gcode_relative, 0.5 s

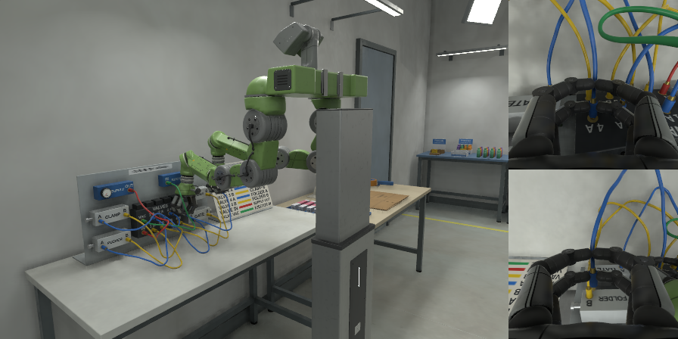R 533 -5 203, 1 0 -100, 1 100 0, 0, tips 18 -8 132, 18 7 131, -18 11 130, -18 -12 130. L 596 163 126, 4 16 -99, -1 99 16, 0, tips 18 9 131, 18 -6 132, -18 -11 130, -18 12 130. Base. Camera -653 1108 578, 65 -75 -16, -76 -65 -2

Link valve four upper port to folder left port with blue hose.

T1 G91 G1 X-1.1 Y-0.2 Z0.7
T2 G91 G1 X14.0 Y-0.1 Z3.9 A0.2 B-0.2 C0.0 S0.0
T2 M100 (middle) 0.0 0.9 0.2
M100 (base) -0.3 -0.2 0.0
